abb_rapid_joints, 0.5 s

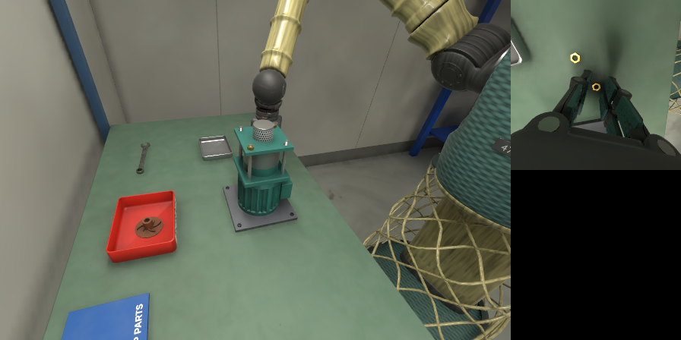R joints 146 49 4 126 -77 -43 -7, 553 -402 784, 0 0 -100, -78 63 0, 25. Torso joints 549. Camera 869 150 1234, -37 -70 -61, -90 43 5
MoveAbsJ [146.1,48.6,4.1,125.8,-77.2,-42.7,-6.6], vmax, fine, tool0;
g_MoveTo 25.4;
Set_torso [549.0];

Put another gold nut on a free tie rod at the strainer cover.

MoveAbsJ [145.1,48.2,4.1,125.7,-78.0,-41.8,-5.9], vmax, fine, tool0;
